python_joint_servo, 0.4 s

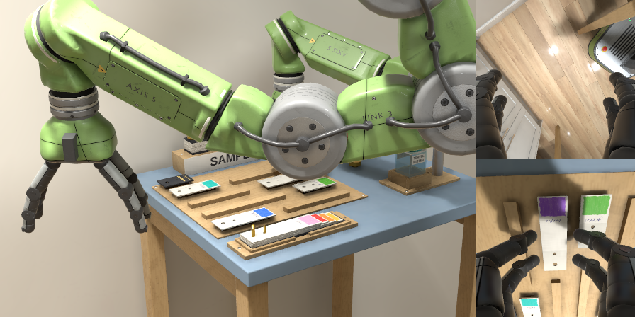R joints 0 -26 79 53 130 135 -27, 465 -200 890, -1 0 -100, -91 41 1, 43, tips 18 -30 146, 18 30 147, -18 30 147, -18 -30 147. L joints 26 -24 89 54 115 159 121, 443 350 987, 6 -6 -100, -83 -56 -2, 126, tips 18 74 147, 18 -74 147, -18 -74 147, -18 74 147. Torso joints 729. Base. Camera -223 914 1368, 56 -76 -34, -81 -58 -3
right.servo_j([0.008, -0.455, 1.387, 0.919, 2.261, 2.365, -0.467])
right.gripper.move(0.043)
right.move_thumb(0.018, -0.030, 0.146)
right.move_index(0.018, 0.030, 0.147)
right.move_middle(-0.018, 0.030, 0.147)
right.move_ring(-0.018, -0.030, 0.147)
left.servo_j([0.449, -0.426, 1.557, 0.943, 2.009, 2.780, 2.112])
left.gripper.move(0.126)
left.move_thumb(0.018, 0.074, 0.147)
left.move_index(0.018, -0.074, 0.147)
left.move_middle(-0.018, -0.074, 0.147)
left.move_ring(-0.018, 0.074, 0.147)
torso.move(0.729)
base.move(0.000, 0.000, 0.000)

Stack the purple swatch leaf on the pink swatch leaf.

right.servo_j([0.010, -0.448, 1.348, 0.935, 2.286, 2.326, -0.442])
right.move_ring(-0.018, -0.031, 0.147)
left.servo_j([0.449, -0.426, 1.557, 0.942, 2.008, 2.781, 2.112])
